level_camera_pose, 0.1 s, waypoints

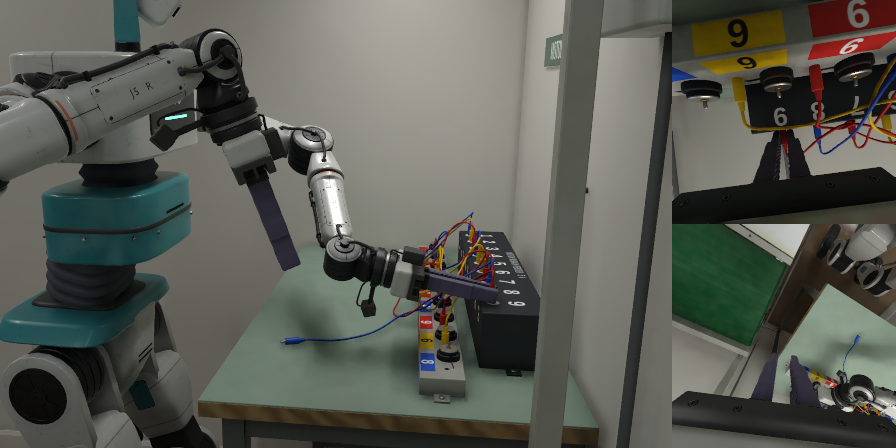R -62 221 778, 34 94 8, -22 0 97, 22. L 263 354 1017, 97 20 -12, 13 0 99, 12. Base. Camera 1251, 0 22 97, 100 -1 0
R484555445534594508478500597022 L566589504597520488513500599012 B500500500

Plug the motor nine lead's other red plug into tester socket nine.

R485556445534594508478500598022 L565594505595530488513500599000
